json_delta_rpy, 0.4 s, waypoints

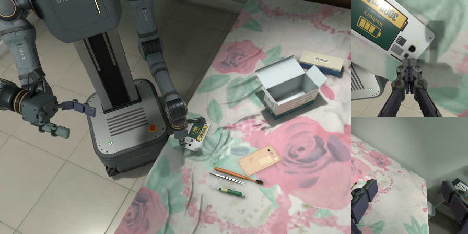R 634 -60 560, 63 76 -13, 71 -50 50, 106. L 463 200 25, 1 0 -100, 99 -14 1, 0. Camera 1153 73 1204, -57 10 -82, 32 94 -11

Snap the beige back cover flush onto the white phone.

{"right": {"position": {"x": 0.2, "y": 0.3, "z": 0.0}}, "left": {"position": {"x": -0.5, "y": 0.9, "z": -2.0}, "rotation": {"roll": 0.4, "pitch": 0.8, "yaw": -66.2}}}
